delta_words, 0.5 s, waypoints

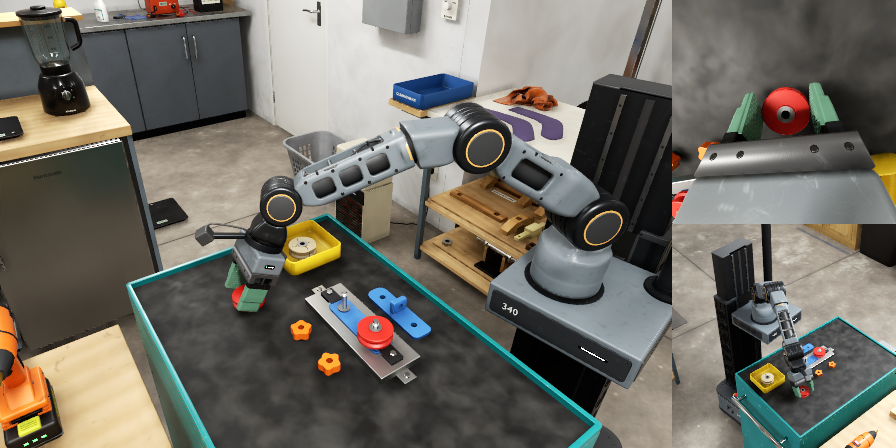R -165 571 669, -40 90 -20, -46 -1 89, 58. Base. Camera 598, 0 54 84, 100 0 0

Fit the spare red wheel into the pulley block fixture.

R right 6 up 18 near 2 tipaway 0 close 11 B500500500
